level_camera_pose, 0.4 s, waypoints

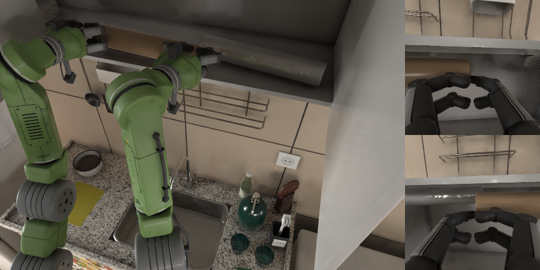R -5 330 579, 39 18 90, -92 1 40, 0, tips 0 0 146, 18 11 109, -18 11 109, -18 -11 109. L -281 330 695, 24 18 95, -97 0 24, 0, tips 0 0 147, 18 -11 108, -18 -11 108, -18 11 108. Camera 2155, 0 72 70, 100 0 0
R499583395539518590408501540000t500500500i500500500m500500500r500500500 L430583424524518595403500524000t500500500i500500500m500500500r500500500

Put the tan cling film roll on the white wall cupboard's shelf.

R498587400539517590408500540000t500504499m500500501r500500501 L430587429525517595403500525000t500495498
